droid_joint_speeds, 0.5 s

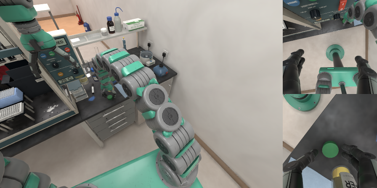R joints -16 20 -1 16 1 19 -40, 697 -11 28, -1 0 -100, 54 84 -1, 60, tips 0 -39 146, 12 38 147, -12 38 147. L joints -6 4 -1 15 2 35 94, 512 150 482, 0 0 -100, -6 -100 0, 126, tips 0 75 145, 12 -74 147, -12 -74 147. Camera 22 -29 768, 61 -25 -76, -37 -93 0

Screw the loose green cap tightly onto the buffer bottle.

[0.00, 0.01, 0.00, 0.00, 0.00, -0.01, 0.00, 0.66, 0.000, 0.015, 0.000, 0.000, -0.013, 0.000, 0.000, -0.013, 0.000, 0.00, 0.00, 0.00, 0.00, 0.00, 0.00, 0.00, 0.00, 0.000, 0.000, 0.000, 0.000, 0.000, 0.000, 0.000, 0.000, 0.000]
